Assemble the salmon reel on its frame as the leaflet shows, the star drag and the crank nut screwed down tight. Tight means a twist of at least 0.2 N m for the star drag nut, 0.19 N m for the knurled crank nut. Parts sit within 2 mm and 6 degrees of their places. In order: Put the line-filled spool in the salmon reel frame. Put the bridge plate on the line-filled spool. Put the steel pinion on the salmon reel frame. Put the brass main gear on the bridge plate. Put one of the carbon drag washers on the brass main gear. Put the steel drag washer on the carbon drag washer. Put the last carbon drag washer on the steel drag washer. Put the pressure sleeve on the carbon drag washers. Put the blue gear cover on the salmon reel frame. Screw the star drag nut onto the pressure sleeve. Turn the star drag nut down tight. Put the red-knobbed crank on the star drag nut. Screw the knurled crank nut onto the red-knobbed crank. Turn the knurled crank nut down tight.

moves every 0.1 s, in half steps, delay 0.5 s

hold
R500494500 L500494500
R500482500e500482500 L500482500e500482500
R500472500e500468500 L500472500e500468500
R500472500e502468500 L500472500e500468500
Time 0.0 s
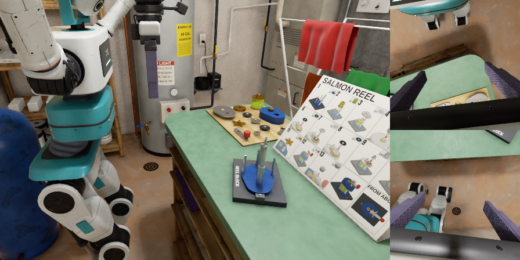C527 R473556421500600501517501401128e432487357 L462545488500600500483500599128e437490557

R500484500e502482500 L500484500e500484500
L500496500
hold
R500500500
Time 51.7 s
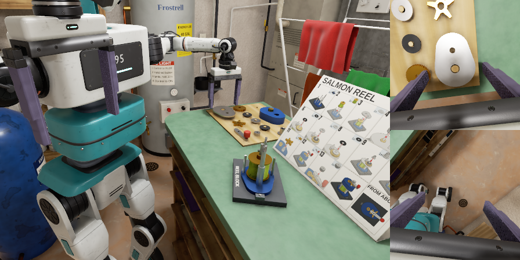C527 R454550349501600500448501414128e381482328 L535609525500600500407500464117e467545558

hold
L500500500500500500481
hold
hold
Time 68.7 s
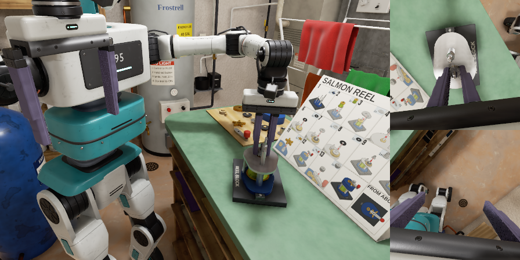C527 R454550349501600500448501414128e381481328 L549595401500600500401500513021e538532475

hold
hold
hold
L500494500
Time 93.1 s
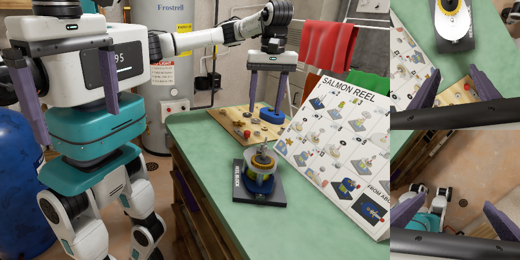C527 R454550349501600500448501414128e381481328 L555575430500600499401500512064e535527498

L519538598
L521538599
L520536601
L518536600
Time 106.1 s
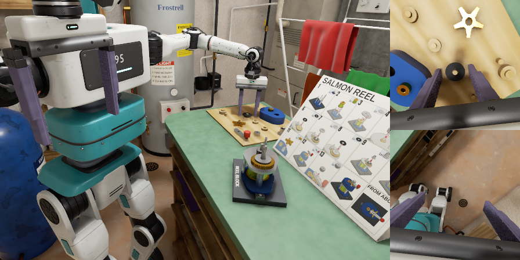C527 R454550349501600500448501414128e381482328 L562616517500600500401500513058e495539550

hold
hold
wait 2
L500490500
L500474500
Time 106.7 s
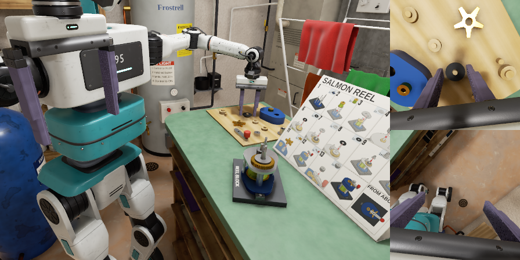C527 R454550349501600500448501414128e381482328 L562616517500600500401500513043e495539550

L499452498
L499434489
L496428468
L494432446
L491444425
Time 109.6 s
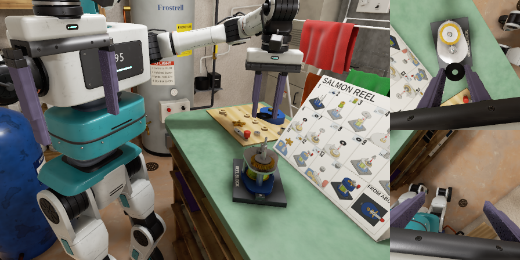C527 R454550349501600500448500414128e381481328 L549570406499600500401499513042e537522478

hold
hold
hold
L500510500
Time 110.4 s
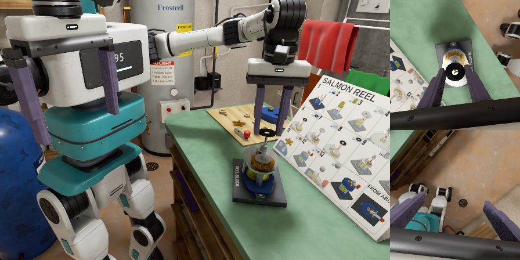C527 R454550349501600500448501414128e381481328 L547573390500600500401500513042e534523462

L500522500
L500526500
L500530500
L500536500
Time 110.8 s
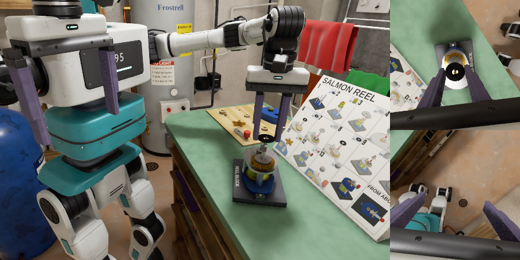C527 R454550349501600500448501414128e381481328 L547578390500600500401500513042e535525462

L500538500
L500530500
L500518500
hold
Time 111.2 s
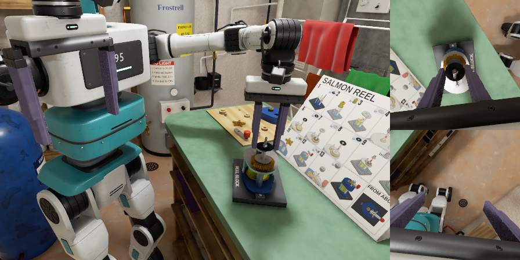C527 R454550349501600500448501414128e381481328 L547584390500600500401500513042e535527463

hold
hold
L500500500500500500512
hold
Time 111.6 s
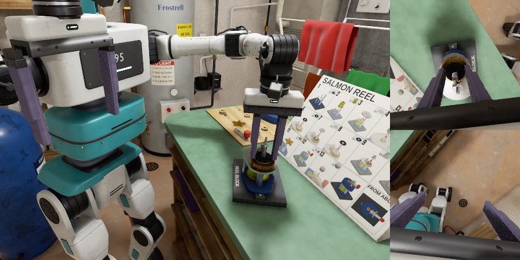C527 R454550349501600500448501414128e381481328 L547591389500600500401500513042e536531464

hold
hold
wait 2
L500494500
L500482500
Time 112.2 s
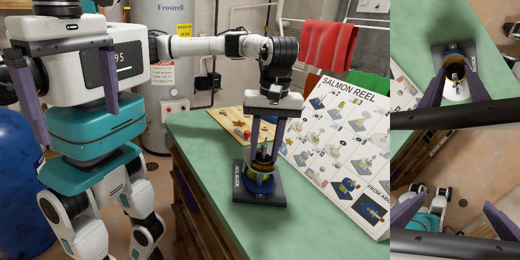C527 R454550349501600500448501414128e381481328 L547592390500600500401500513042e536532464

L500464500
L500442500
L503428503
L505422512
L515438535
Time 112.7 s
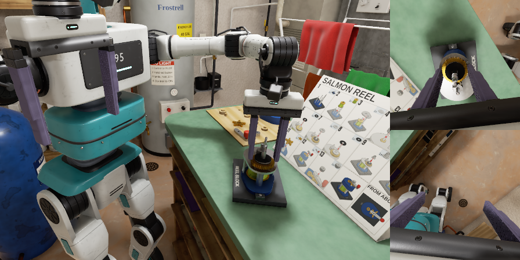C527 R454550349501600500448501414128e381481328 L547591390500600500401500513054e536531464

L534472567
L545498587
L547506594e508506583
L545510593e503504582
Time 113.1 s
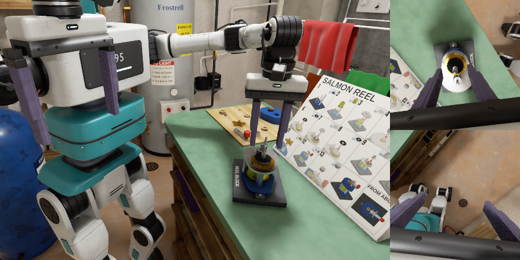C527 R454550349501600500448501414128e381481328 L547582390500600500401500513054e535526463

L545514593
L546518591
L546524591
L544530591
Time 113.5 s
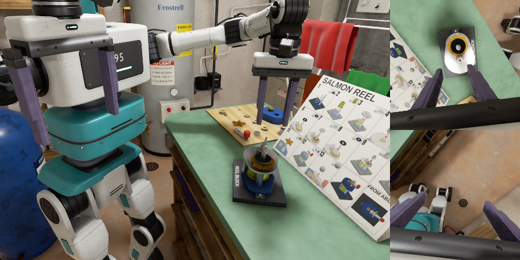C527 R454550349501600500448501414128e381481328 L554572403500600499401500513054e537523474

L544534589
L543538586
L543542584
L541546584
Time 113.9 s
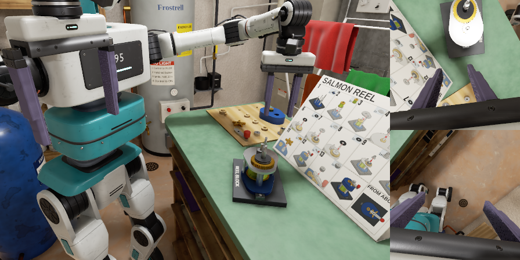C527 R454550349501600500448501414128e381481328 L563574421500600499401500513054e537525491

L541546586
L541546586
L543548586
L539554577
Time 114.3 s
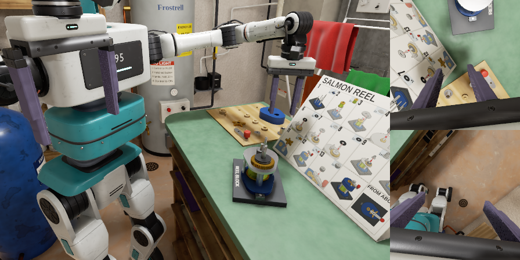C527 R454550349501600500448501414128e381481328 L572581440500600499401500513054e534530505

L530552558
L519544538
L510534517
L503522505
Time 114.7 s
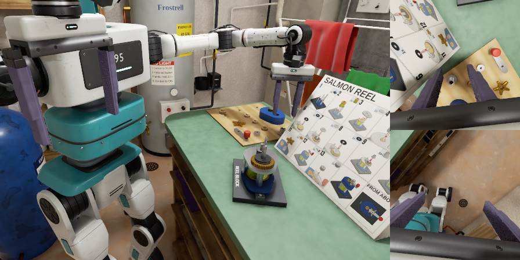C527 R453550349501600500448501414128e381481328 L583591461500600499401500513054e530535515

L500510500
hold
hold
L500510500501500498488
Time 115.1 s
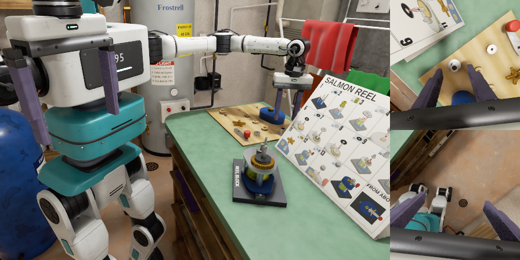C527 R454550349501600500448501414128e381481328 L589603475499600499401499513054e529538519

L500522500
L500534500e502502499
L500540500
L500534500
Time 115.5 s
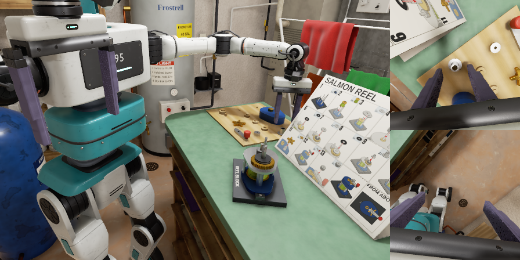C527 R454550349501600500448501414128e381481328 L590606475500600500401500513054e528539519

L500526500
L500514500
hold
hold
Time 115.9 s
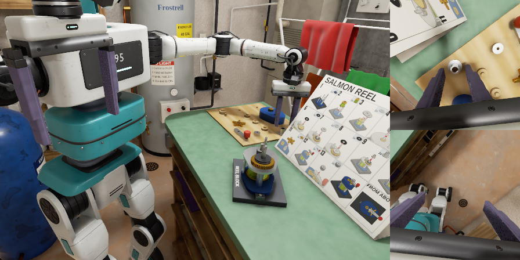C527 R454550349501600500448501414128e381481328 L590609475501600500401501513044e528540519

L500500500
L500500500500500500467
hold
hold
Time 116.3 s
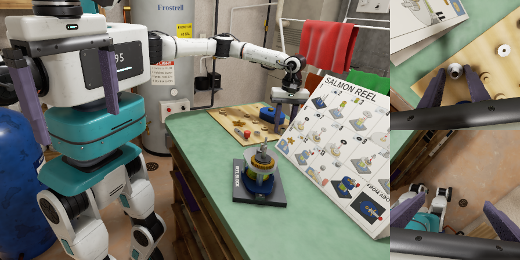C527 R454550349501600500448501414128e381481328 L590616475501600500401501513042e528541519

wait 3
L500498500
L500488500
L500472500
L499448498
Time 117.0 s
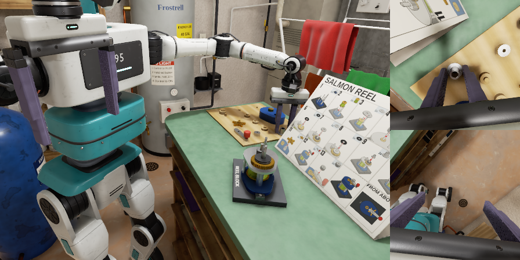C527 R454550349501600500448501414128e381481328 L590616475501600500401501513023e528541519

L498428493
L490416476
L480418459
L469428438
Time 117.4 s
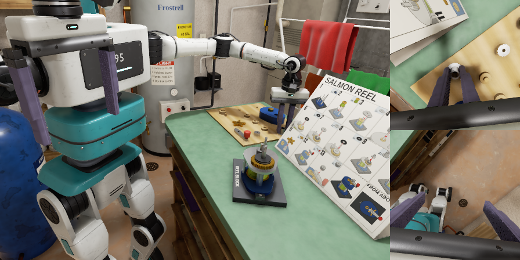C527 R454550349501600500448501414128e381481328 L590615475501600500401501513020e528541519

L461440421
L459448414499500502500
L457450414
L458452412e518474451
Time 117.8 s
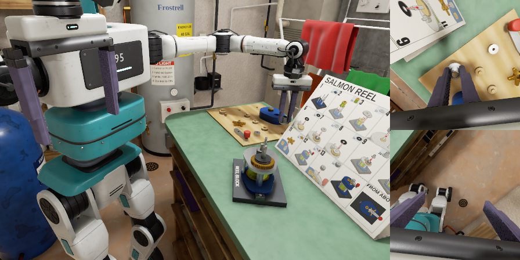C527 R454550349501600500448501414128e381481328 L589603474501600500401501513020e528537519

L456452411e514468450
L456454411e513472444
L454460409
L455466405
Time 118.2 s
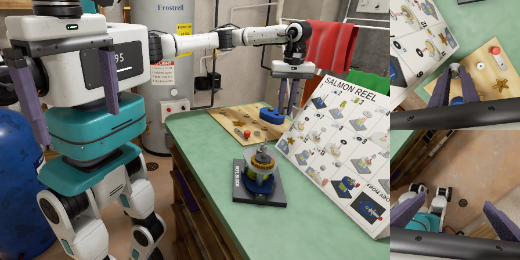C527 R454550349501600500448500414128e381481328 L582588460501600500401501513020e531533513

L454472404
L452480404
L452486404
L454490402
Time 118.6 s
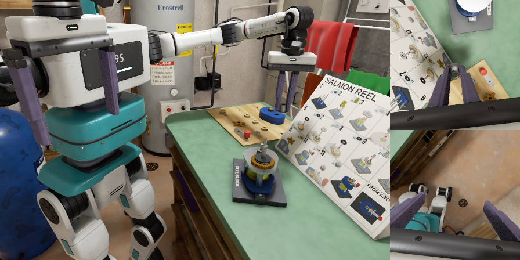C527 R454550349500600500448500414128e381482328 L572578440500600500401500513020e535527501

L454492402
L456496411
L462502425
L477512454
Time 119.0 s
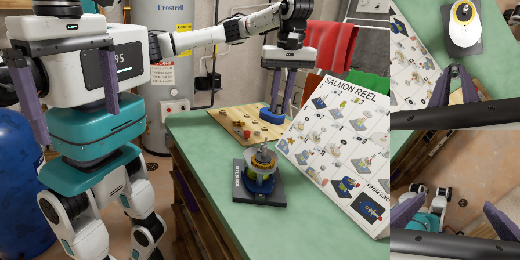C527 R454550349501600500448500414128e381482328 L561570417500600500401500513020e537523485

L491520481
L497516495
hold
hold
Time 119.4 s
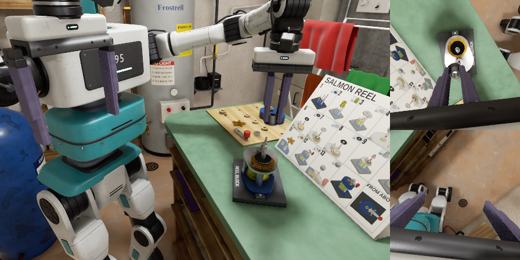C527 R454550349501600500448500414128e381482328 L551569396500600500401500513020e535521467

hold
L502510501
L502520501
L500530500
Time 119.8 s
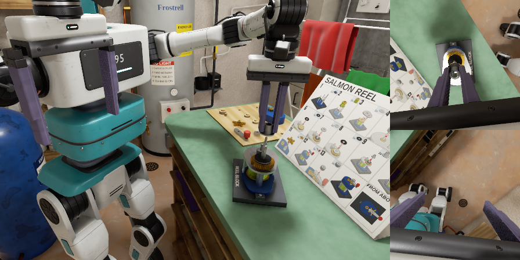C527 R454550349501600500448500414128e381482328 L547572390500600500401500513020e534522462

L500532500
L500528500
L500522500
L500526500
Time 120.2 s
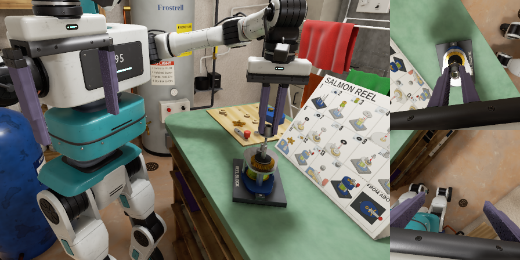C527 R454550349501600500448501414128e381482328 L547573390500600500401500513020e534522462

L500534500
L499536502
L500534500
L500526500
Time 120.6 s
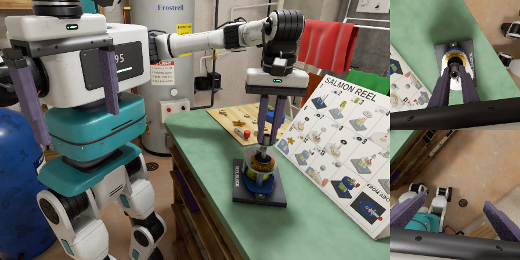C527 R454550349501600500448501414128e381482328 L547580390500600500401500513020e535525463

L500516500
hold
hold
hold
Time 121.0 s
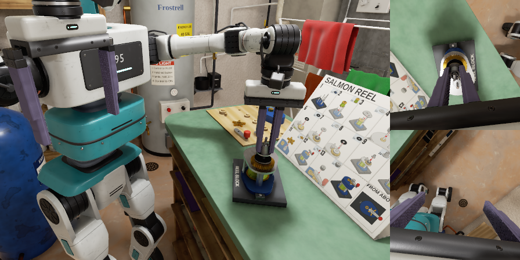C527 R454550349501600500448501414128e381482328 L547587390500600500401500513020e536529463

L500502500500500500540
L500502500500500500540
L500502500500500500540
L500502500500500500540
L500502500500500500540
L500500500500500500540
L500500500500500500540
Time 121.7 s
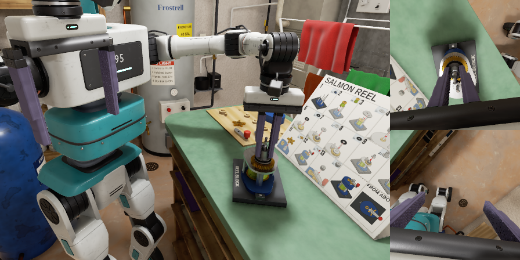C527 R454550349501600500448501414128e381482328 L547590390500600500401500513020e536531464

L500500500500500500540
L500500500500500500540
L500500500500500500524
hold
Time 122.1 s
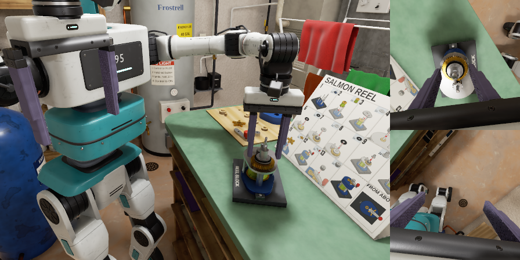C527 R454550349501600500448501414128e381482328 L547590390501600500401501513060e536531464

hold
L500494500
L500482500
L501462498
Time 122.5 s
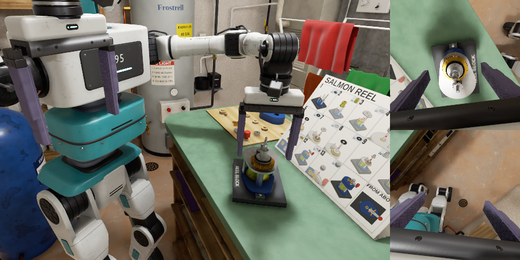C527 R454550349501600500448501414128e381482328 L547590390501600500401501513118e536531464

L501442498
L499430510500498500500
L496430528
L494448554500494500500
L490480582499492502500e511492580
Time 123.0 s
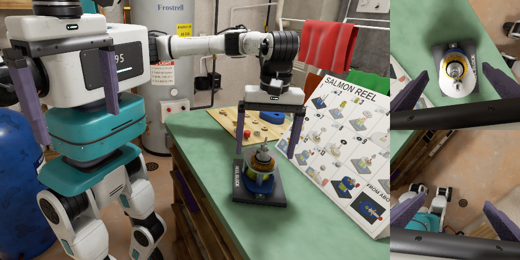C527 R454550349501600500448501414128e381482328 L547588390500600500401500513118e536530464

L492502599501490502500e508498600
L490510605502490501500e503508602
L490510605502490501500
L496510607501488502500
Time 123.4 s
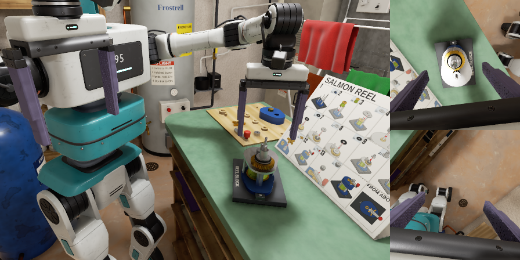C527 R454550349501600500448501414128e381482328 L547574392501600500401501512118e535523465

L504514607501488502500
L511516605501490502500
L520518601502490501500
L531520598502488501500
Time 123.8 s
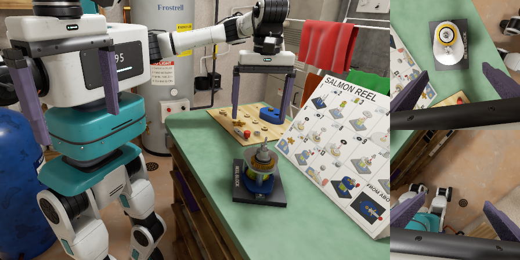C527 R454550349501600500448501414128e381481328 L545572412501600499400501505118e537523485

L538522595501488502500
L545524593502490501500
L548524590502490501500
L551524588500490500500
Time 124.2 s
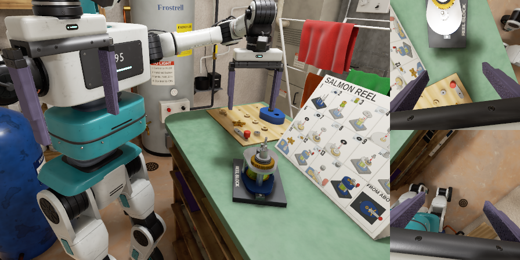C527 R454550349501600500448501414128e381481328 L545574432501600499400501498118e533527507

L551526588501488498500
L551526588502488499500
L551524588502490501500
L551524588500490500500
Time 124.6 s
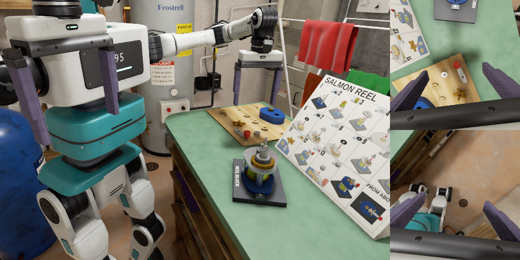C527 R454550349501600500448501414128e381481328 L554579456500600500401500489118e525532523

L551524588501490498500
L551524588501488498500
L551524588501488498500
L551524588502490499500
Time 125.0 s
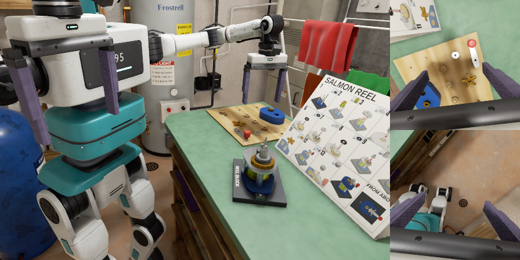C527 R454550349501600500448501414128e381481328 L565585476500600500402500480118e519535533

L546528581502490499500
Re499500502 L538532566501492498500e503498497
L527532547501494498500
L515528521
